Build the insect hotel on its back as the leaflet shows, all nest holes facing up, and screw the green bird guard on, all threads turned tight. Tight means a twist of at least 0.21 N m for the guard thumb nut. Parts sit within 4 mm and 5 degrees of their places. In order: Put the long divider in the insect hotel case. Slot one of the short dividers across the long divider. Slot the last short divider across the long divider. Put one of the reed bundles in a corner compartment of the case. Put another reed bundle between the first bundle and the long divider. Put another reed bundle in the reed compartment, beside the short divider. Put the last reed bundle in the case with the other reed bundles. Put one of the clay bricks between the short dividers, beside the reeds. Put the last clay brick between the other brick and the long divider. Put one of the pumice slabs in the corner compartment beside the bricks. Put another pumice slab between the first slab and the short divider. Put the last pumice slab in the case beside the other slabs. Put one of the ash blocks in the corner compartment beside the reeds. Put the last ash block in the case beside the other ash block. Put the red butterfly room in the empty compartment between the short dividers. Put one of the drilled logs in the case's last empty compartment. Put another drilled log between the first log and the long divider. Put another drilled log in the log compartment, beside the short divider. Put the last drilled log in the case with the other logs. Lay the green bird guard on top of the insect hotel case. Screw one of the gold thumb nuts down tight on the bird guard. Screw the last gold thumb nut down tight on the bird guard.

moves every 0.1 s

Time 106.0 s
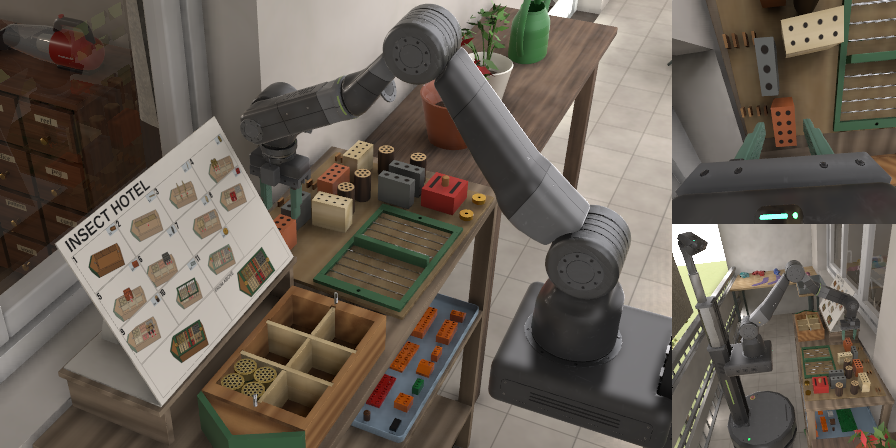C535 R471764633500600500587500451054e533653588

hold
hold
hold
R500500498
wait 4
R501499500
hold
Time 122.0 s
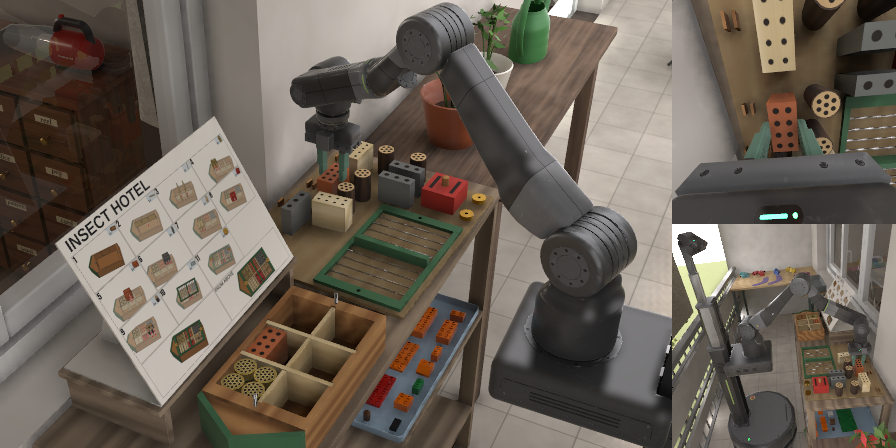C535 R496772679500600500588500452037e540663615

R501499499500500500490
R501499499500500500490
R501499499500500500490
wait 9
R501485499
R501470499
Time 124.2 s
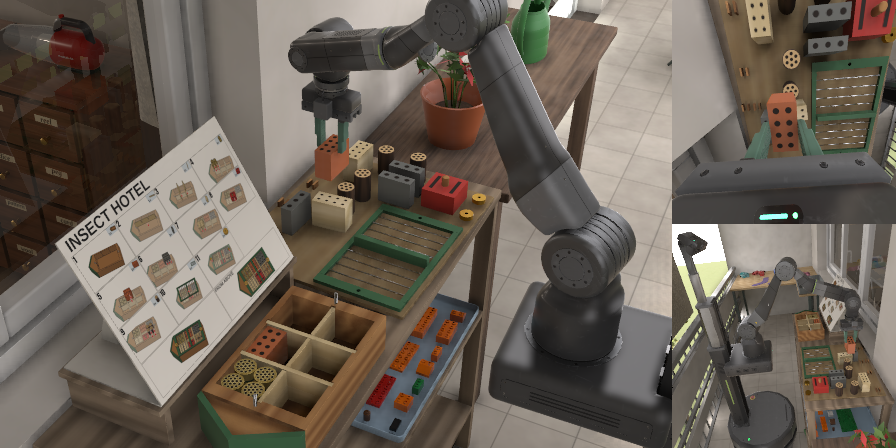C535 R496744661500600500588500452037e551643595

R500498446500499500500
R499498446
R499499445
R499499445
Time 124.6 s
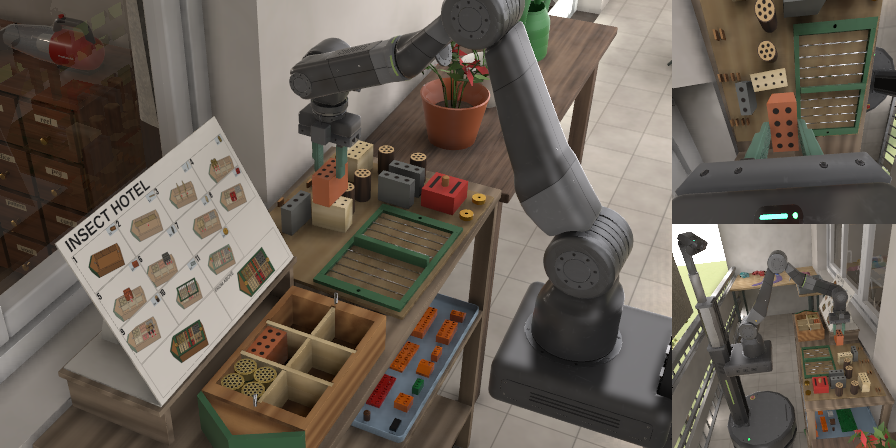C535 R495744634500600501588500452037e555636582

R498498446
R497498446499499500500
R496499447
R495499447
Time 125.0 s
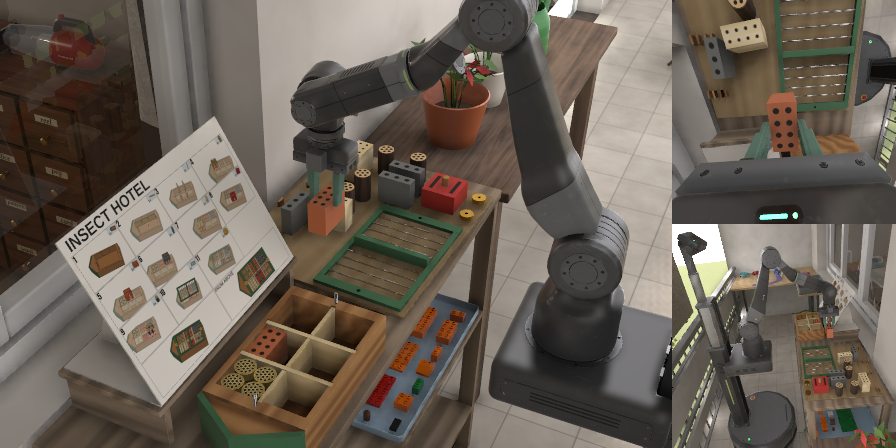C535 R494744613500600500588500453037e558632571

R492498447
R491498447500499500500
R490498447
R489499447
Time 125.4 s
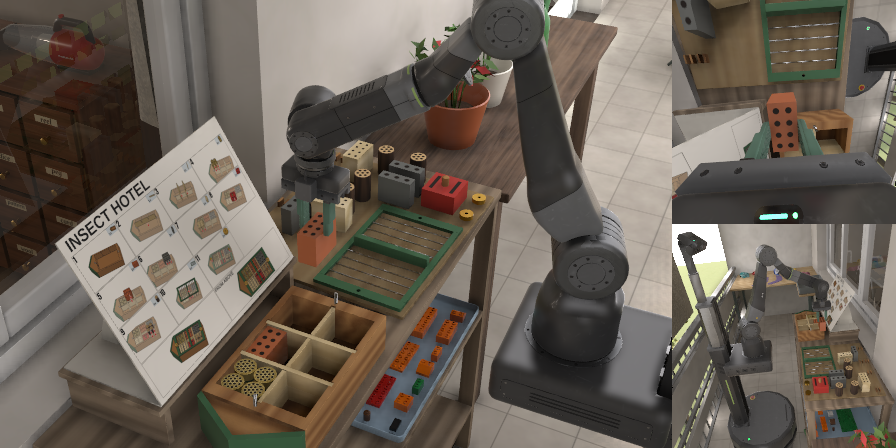C535 R489744587500600501589500454037e560631561

R488499448
R488499448
R488499448499499500500
R488499448
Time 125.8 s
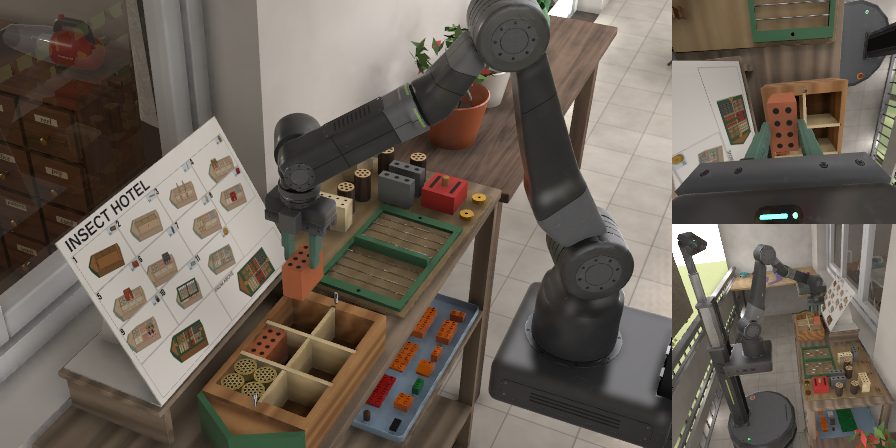C535 R483744564500600500589500454037e558631553

R488498449
R489499451
R492507463
R495515477
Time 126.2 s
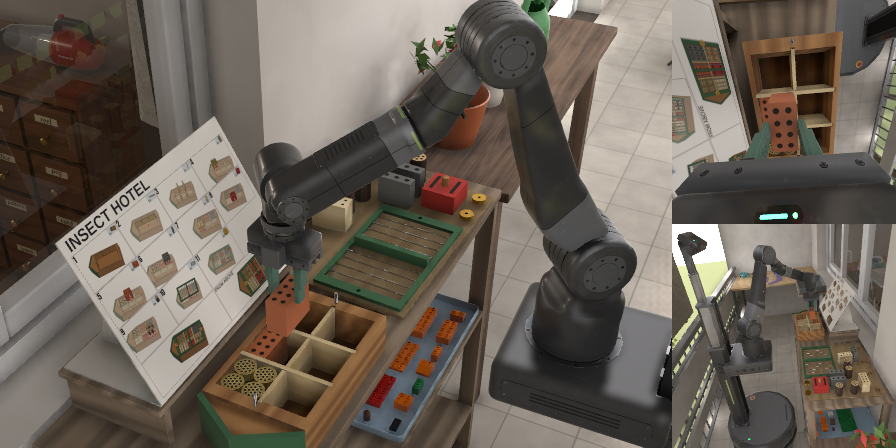C535 R479744545500600500589500455037e554634545

R498518490
R500517498
R501511501
hold
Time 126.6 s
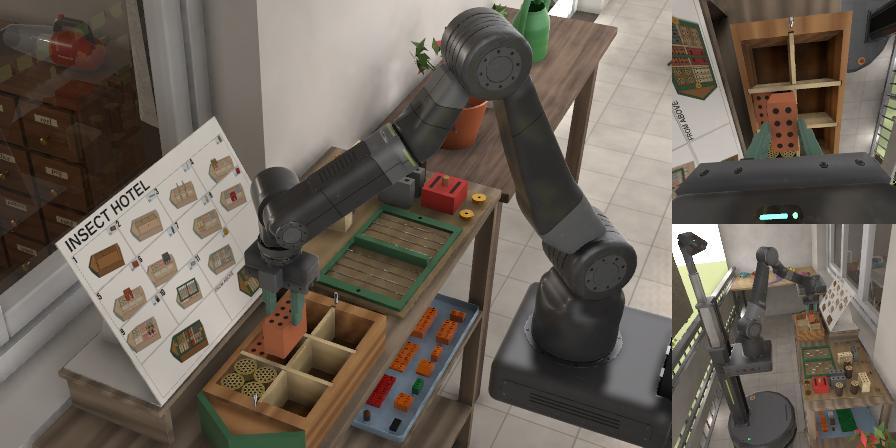C535 R477753541500600500589500455037e550636543

hold
hold
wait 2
R502498502
hold
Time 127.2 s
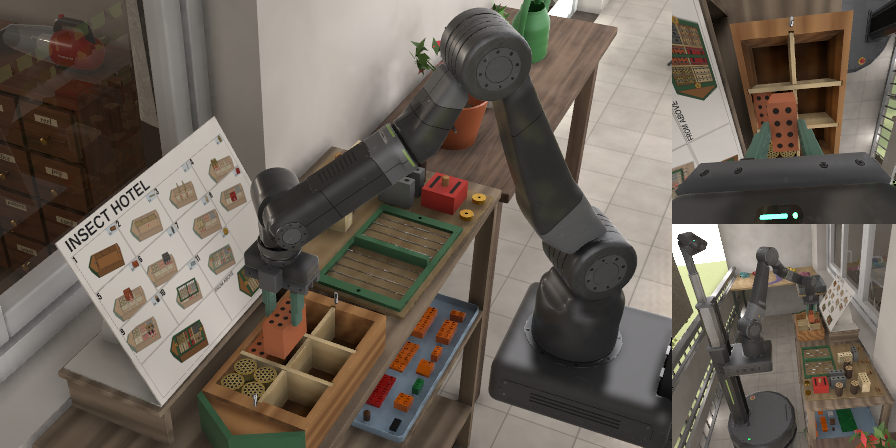C535 R477753541500600500589500455037e550636543

hold
hold
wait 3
R501502500500499500505
R501505500
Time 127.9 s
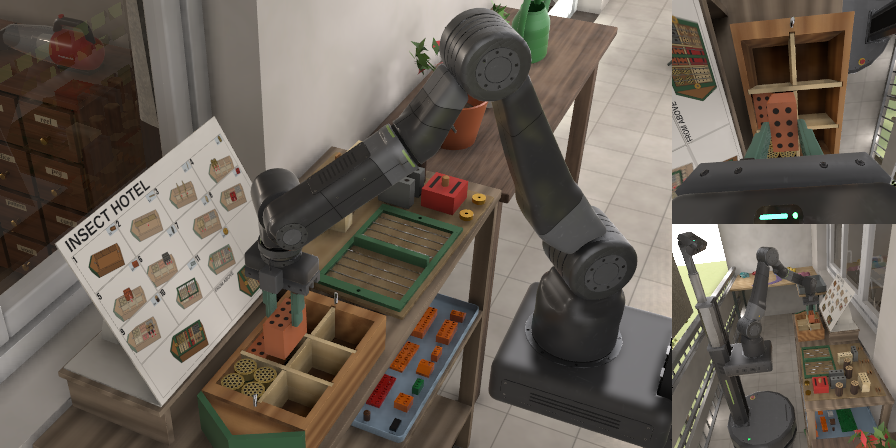C535 R477753541500600500589500455037e549636543

R501506500
R501506500
R502507501
R502509501
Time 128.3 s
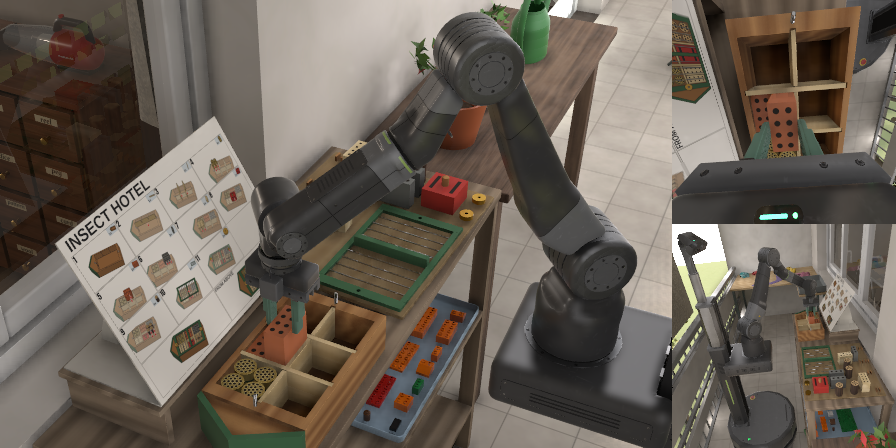C535 R478758541500600500589500455037e547638542

R501514501
R501519500
R501521500
R502518501
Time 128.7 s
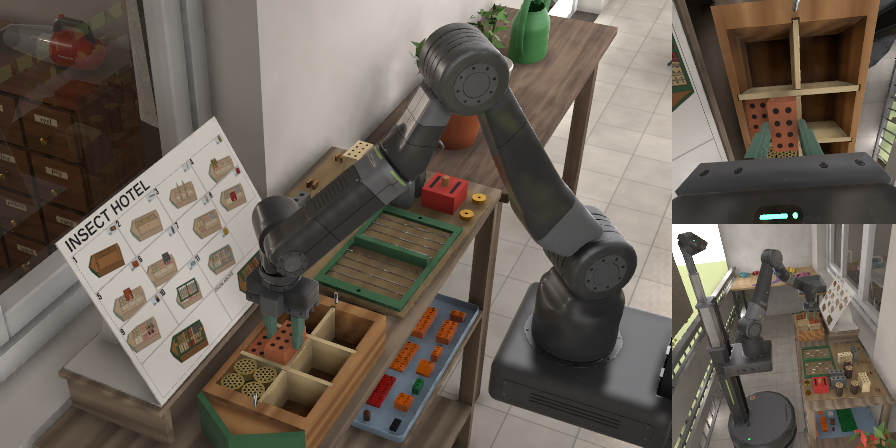C535 R477767541501600500589500455037e543641541

R502512501
R501505500
R501501500
hold
hold
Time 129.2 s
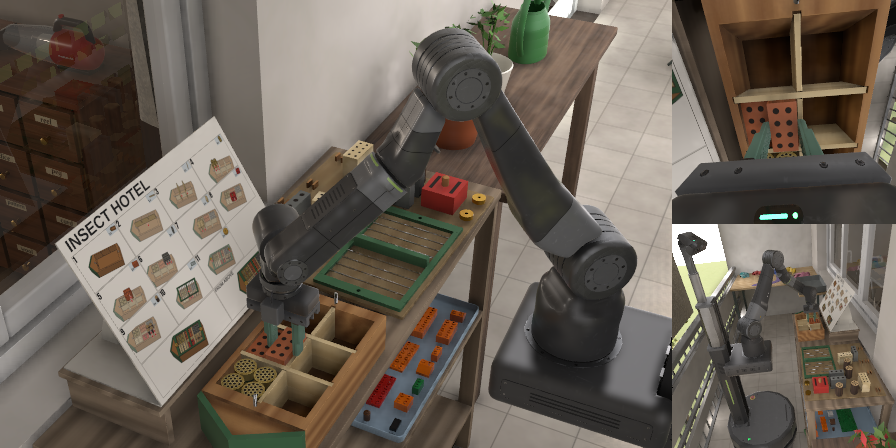C535 R477769541500600500589500455037e540643540

R502500501500500500510
hold
hold
hold
hold
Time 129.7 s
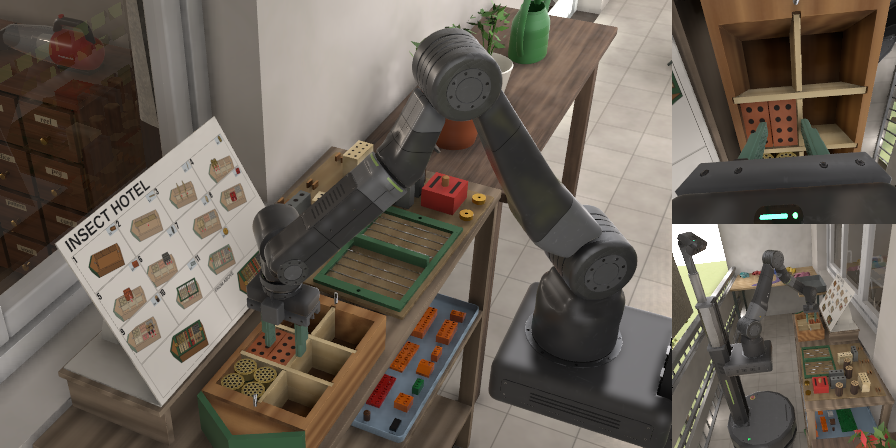C535 R478769541501600500589499455047e540643540

hold
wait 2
R501486501
R502474504500500501494
R508473518
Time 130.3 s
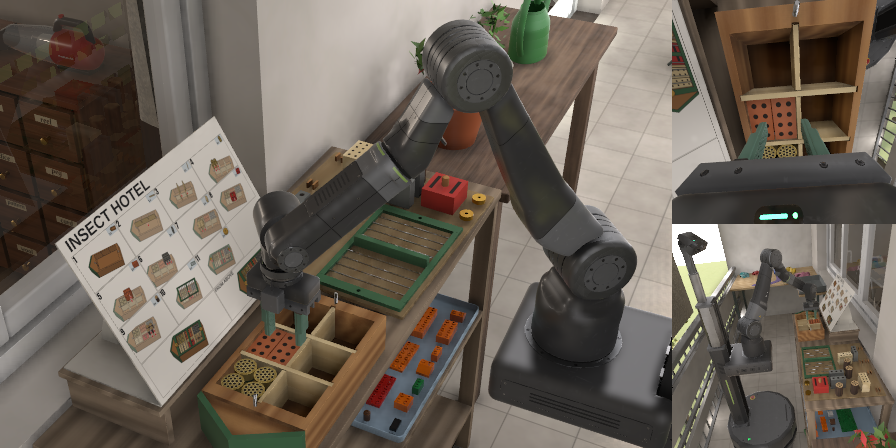C535 R478762542500600500589500455047e544640541

R515480534
R518489544500501500500
R520496548
R520499549
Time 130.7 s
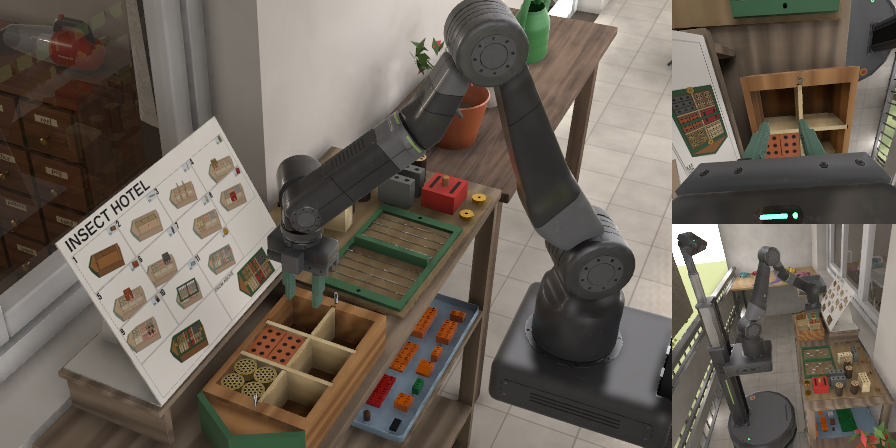C535 R486759562500600499589500455041e551635550

R520499550501501500500
R520499550
R519500550
R515500551500501500500
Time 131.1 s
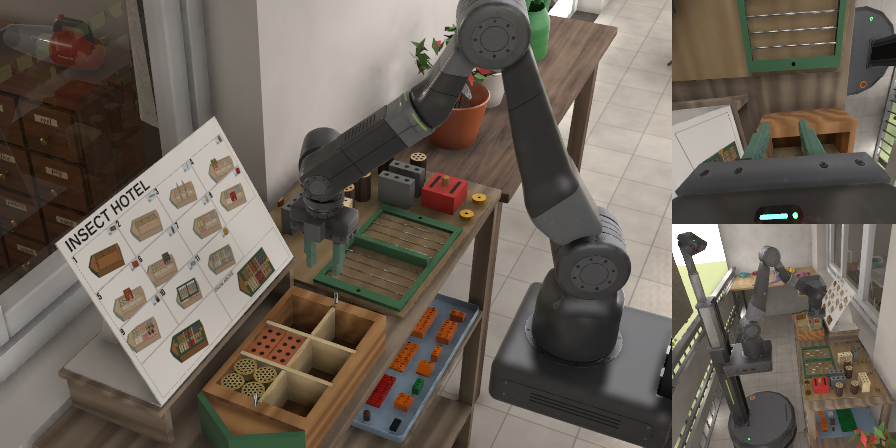C535 R494759584500600500589500454041e554633560

R510499552
R503499553501501500500
R498500553
R492500552501501499500
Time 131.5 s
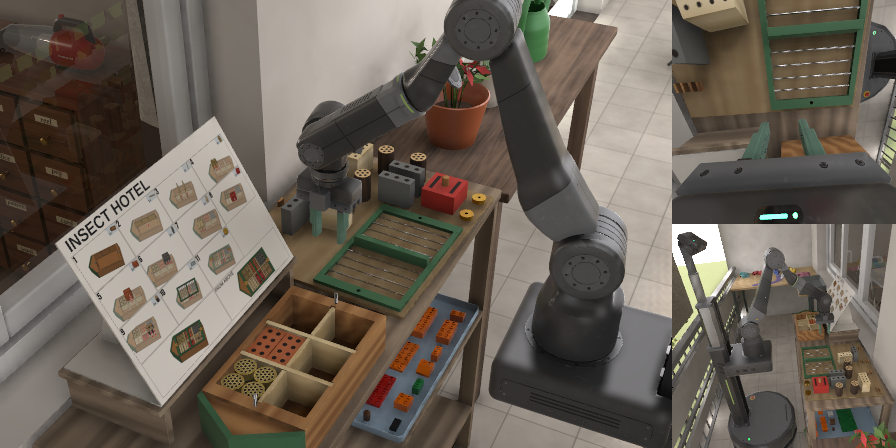C535 R495759607500600499588500452041e552635571

R487500551
R484500550501501500500
R482499549
R481499548500501501500
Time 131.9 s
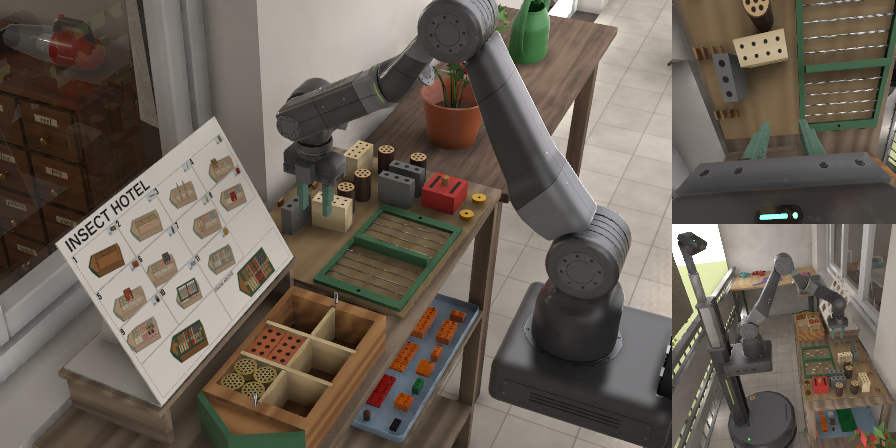C535 R488759627500600500587500451041e545642582

R480499548
R480500548501501500500
R482502546501501500500
R487511533
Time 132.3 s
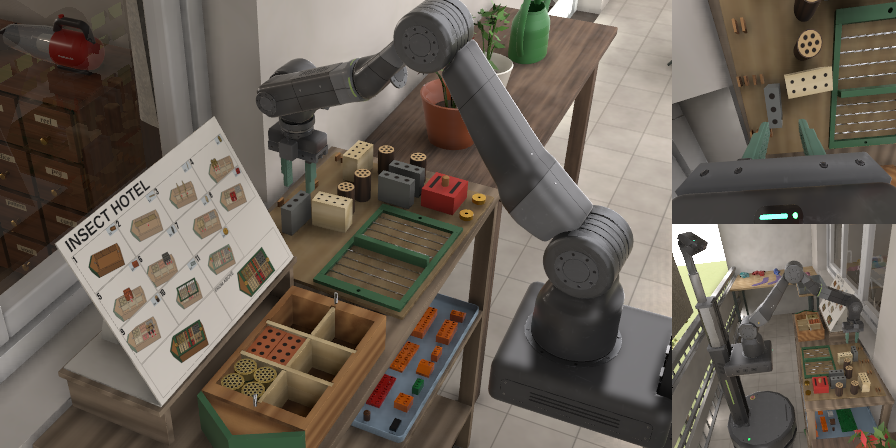C535 R480759648500600500587499450041e538652594

R493518518
R498513506
R500503501
hold
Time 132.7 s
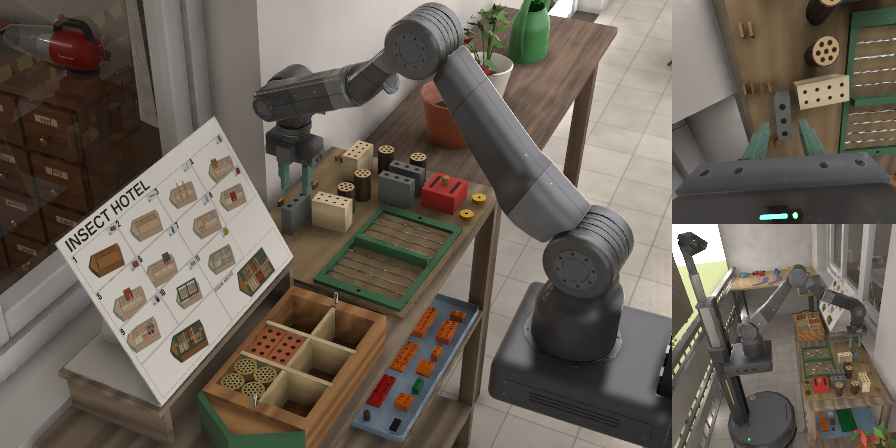C535 R478764653500600500587500450041e534657598

hold
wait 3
R500500498
hold
hold
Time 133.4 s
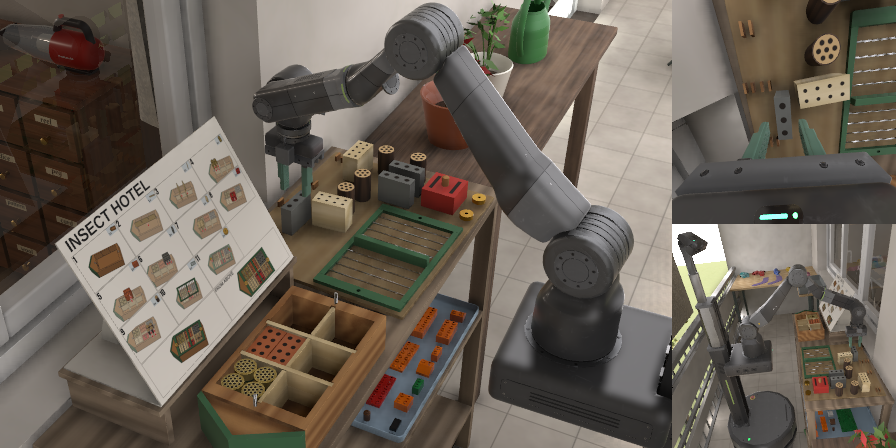C535 R477765653500600500587500450041e534657598

hold
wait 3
R501508499500501500500
R501516499
R500518499
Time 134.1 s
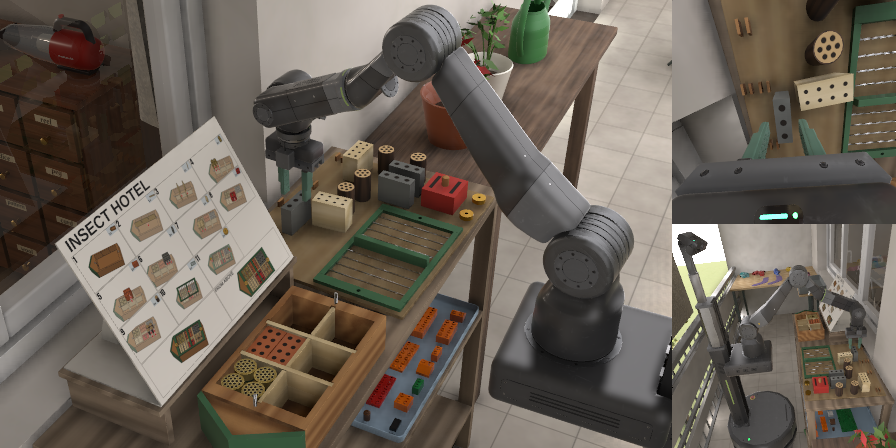C535 R477768653500600500586500449041e533658599

R500515499
R501508499
hold
hold
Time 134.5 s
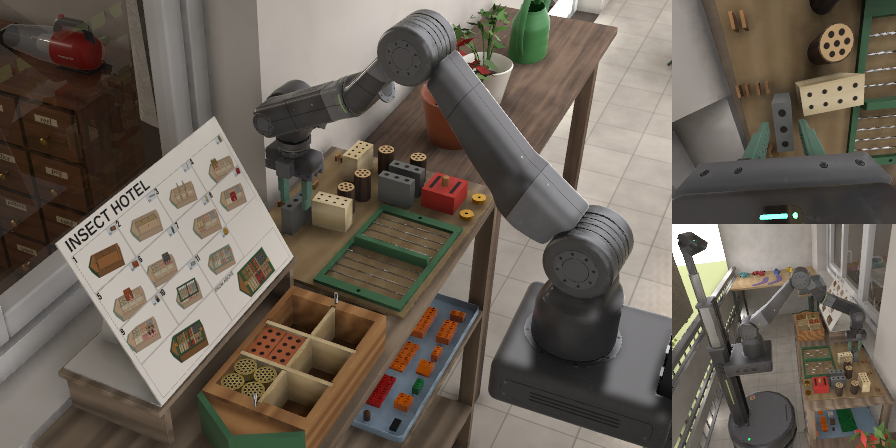C535 R477772653500600500586500449041e532660600

R501499499500500500460
hold
hold
hold
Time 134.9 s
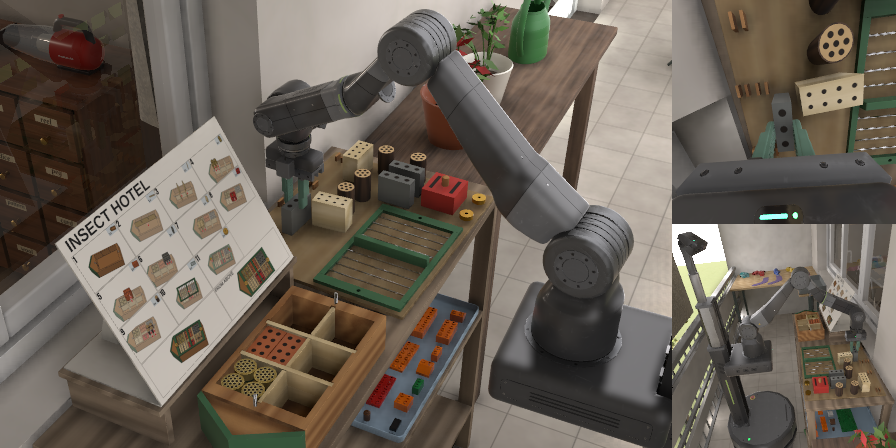C535 R477772653500600500586500449024e532660600

hold
hold
R500486500
R500472500
R501459499
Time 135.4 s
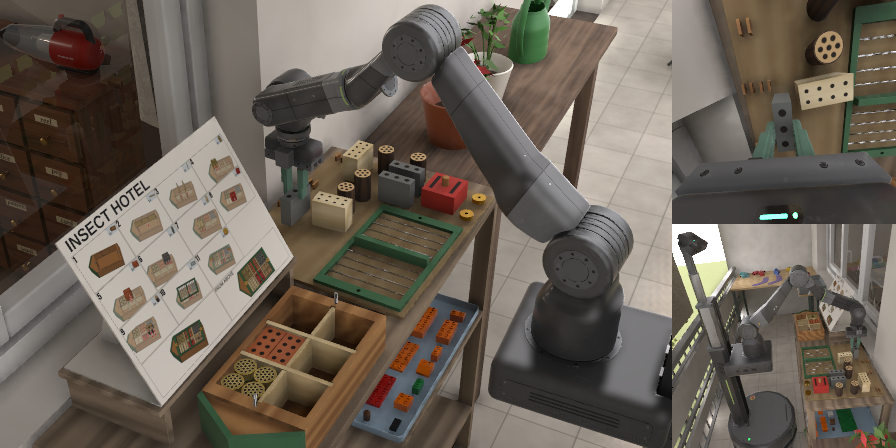C535 R477765653500600500586500449024e534658598

R502452498
R503450492501503500500
R506457484501508499500
R509473474502513499500
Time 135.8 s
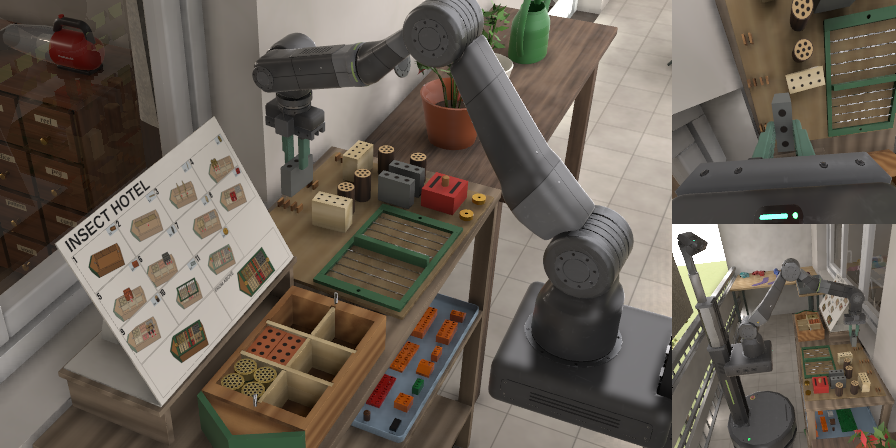C535 R479747649500600501583500444024e541649592

R512490466502516499500
R513497462503517499500
R513499462503518499500
R513499462503518500500
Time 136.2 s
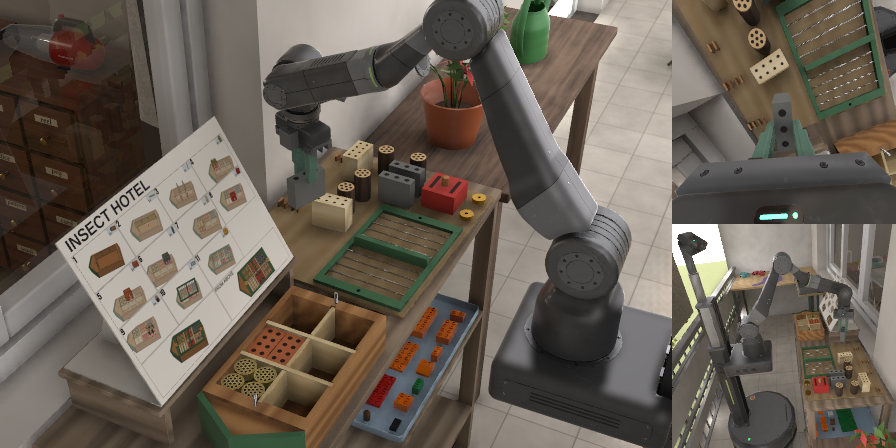C535 R484744634502600505566502425024e547641582

R513499462502518500500
R513499463503518500500
R513499463503518500500
R514499462503518500500
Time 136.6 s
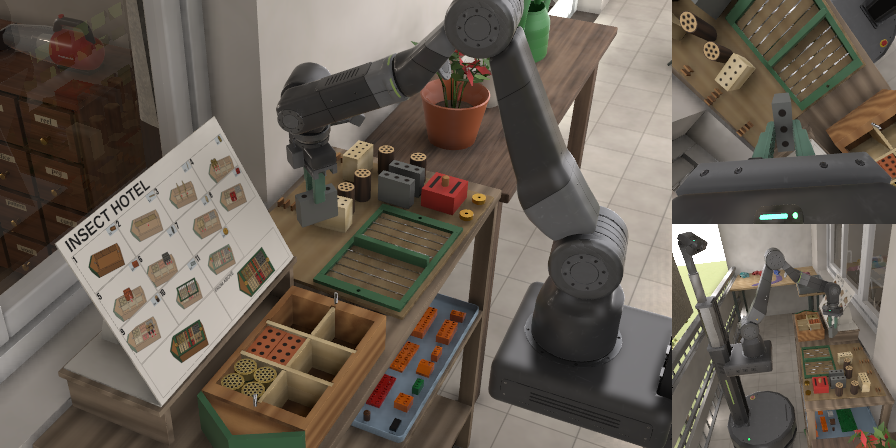C535 R490744615504599509540507408024e553635572

R514499463503518500500
R512499463503518501500
R510499463503518501500
R507499463503518501500
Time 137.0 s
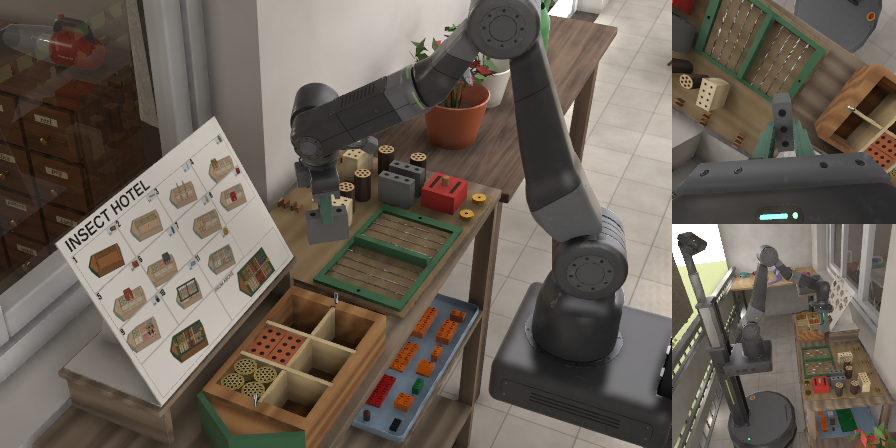C535 R494744601506599513517512402024e559631564

R503499463503518501500
R498500464503518501500
R494500465503518502500
R491499465504518502500
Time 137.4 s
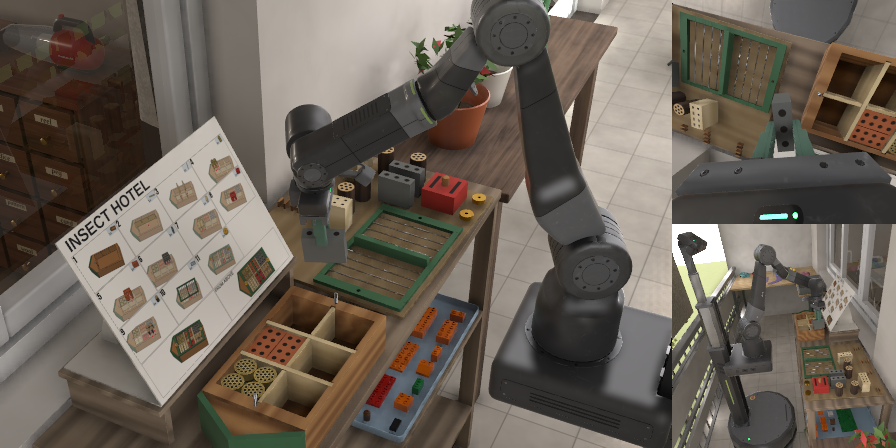C535 R492744583508598517485518403024e559631557

R488499464504517502500
R486500465504517502500
R486501467503517502500
R489508475502513502500
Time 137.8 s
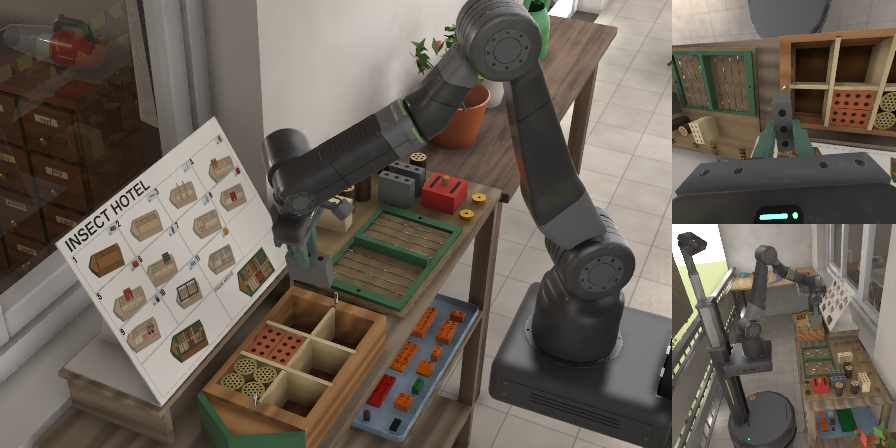C535 R486744569510597520463523410024e555633550

R493515484502508501500
R497519493501504501500
R500518498
R502510500
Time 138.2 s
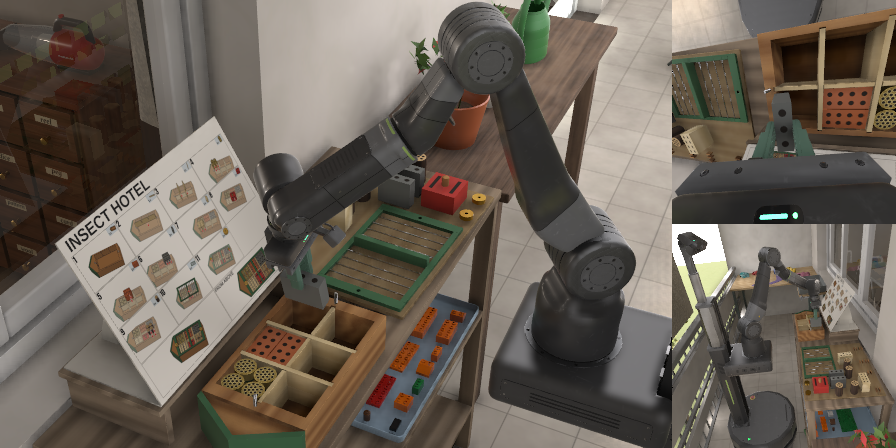C535 R484753565511597521456524413024e549636547

R502502501
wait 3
R501499500
hold
R501500501
hold
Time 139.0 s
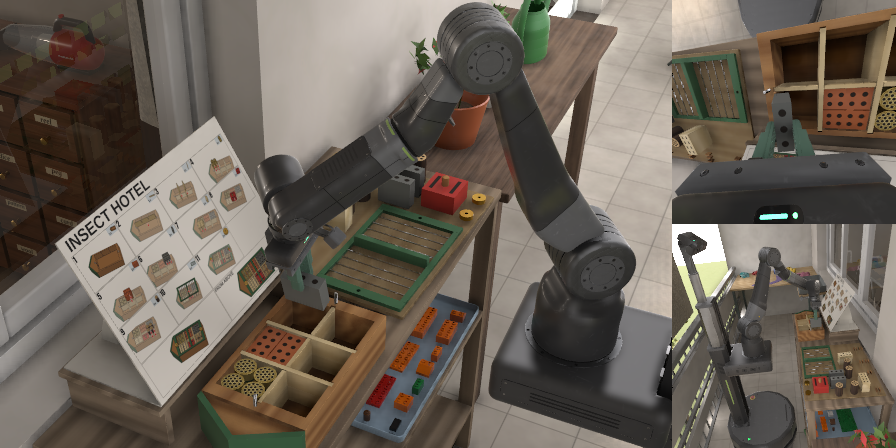C535 R484753565511597521456524413024e548636548

R502499501
hold
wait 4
R500502500500500500506
R500504500
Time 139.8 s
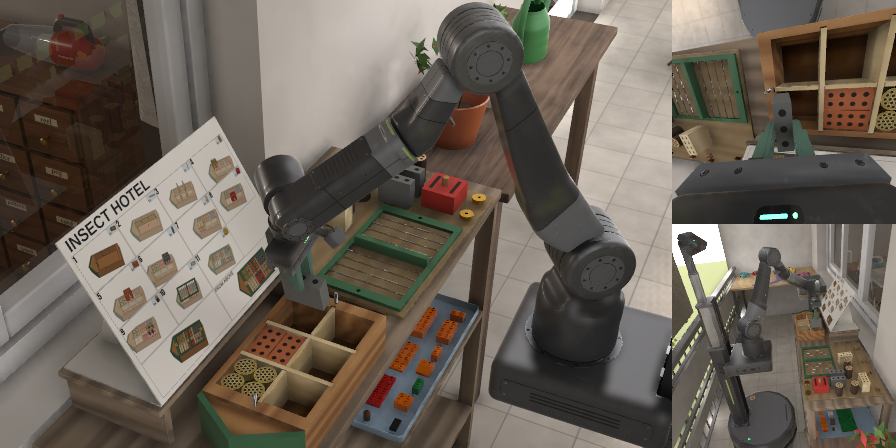C535 R484753565511597521456524413024e548637548

R500506501
R501507501
R502509501
R502511500
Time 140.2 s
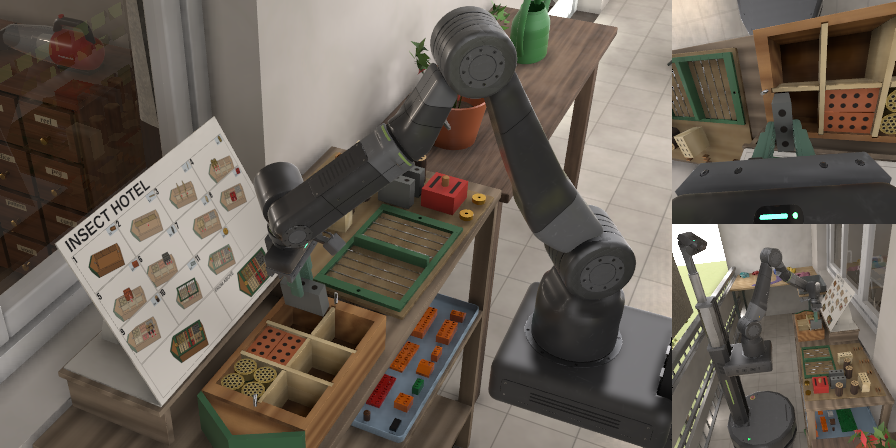C535 R484756565511597521456524413024e546638547

R501518500
R501524501
R501526501
R501524501
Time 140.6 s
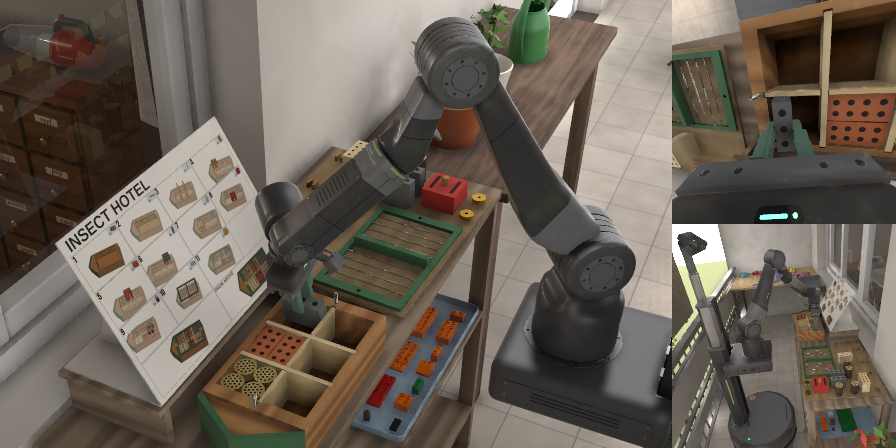C535 R484767565511597521456524413024e540642546

R501517500
R501509500
R502503500
hold
